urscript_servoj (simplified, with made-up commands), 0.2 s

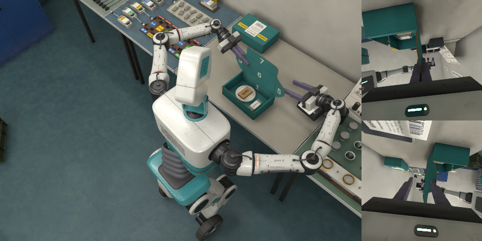R joints 87 45 -85 65 -25 72 -82, 570 -115 171, -1 94 -34, -100 -1 0, 60. L joints 89 55 -91 79 -22 66 -82, 531 135 170, 1 -94 -34, 100 1 0, 2. Torso joints 262. Base. Camera -377 -614 1556, 27 44 -86, 77 -63 -9
right: servoj([1.5119, 0.7793, -1.4852, 1.1416, -0.4331, 1.2507, -1.4260])
right: rq_move(136)
left: servoj([1.5616, 0.9541, -1.5802, 1.3776, -0.3773, 1.1546, -1.4346])
left: rq_move(250)
set_torso([0.262])
set_base([0.000, 0.000, 0.0000])

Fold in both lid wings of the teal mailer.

right: servoj([1.5034, 0.8481, -1.4816, 1.2974, -0.4435, 1.1745, -1.3889])
right: rq_move(135)
left: servoj([1.5612, 0.9547, -1.5802, 1.3776, -0.3769, 1.1525, -1.4323])
left: rq_move(255)
set_base([0.000, 0.000, -0.0002])
